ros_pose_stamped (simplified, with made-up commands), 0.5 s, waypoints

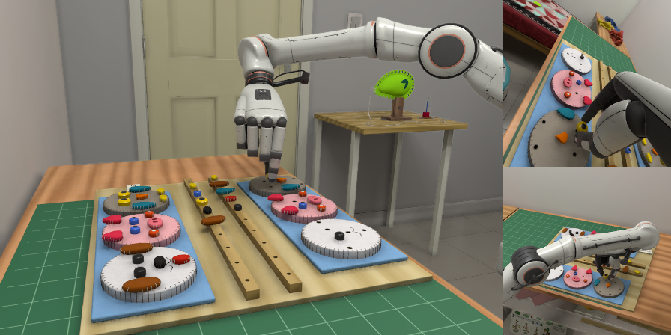R 590 -348 67, 2 7 -100, 26 96 7, 8, tips 22 45 177, 22 86 178, 10 63 92, -15 60 82, -31 59 74. Base. Camera 909 497 321, -30 -92 -26, -95 31 1
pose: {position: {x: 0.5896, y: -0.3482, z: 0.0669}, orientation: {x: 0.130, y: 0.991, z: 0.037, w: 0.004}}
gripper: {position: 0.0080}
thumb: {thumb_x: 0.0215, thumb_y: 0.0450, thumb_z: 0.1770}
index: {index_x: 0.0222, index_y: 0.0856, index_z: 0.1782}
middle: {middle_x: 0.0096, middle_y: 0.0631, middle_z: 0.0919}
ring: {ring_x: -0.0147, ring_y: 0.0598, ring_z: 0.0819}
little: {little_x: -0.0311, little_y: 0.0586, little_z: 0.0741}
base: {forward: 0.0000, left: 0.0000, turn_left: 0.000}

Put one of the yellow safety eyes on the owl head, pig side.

pose: {position: {x: 0.5909, y: -0.3479, z: 0.0543}, orientation: {x: 0.130, y: 0.991, z: 0.037, w: 0.004}}
gripper: {position: 0.0000}
thumb: {thumb_x: 0.0224, thumb_y: 0.0523, thumb_z: 0.1754}
index: {index_x: 0.0231, index_y: 0.0783, index_z: 0.1763}
middle: {middle_x: 0.0096, middle_y: 0.0630, middle_z: 0.0917}
ring: {ring_x: -0.0149, ring_y: 0.0601, ring_z: 0.0818}
little: {little_x: -0.0304, little_y: 0.0591, little_z: 0.0742}
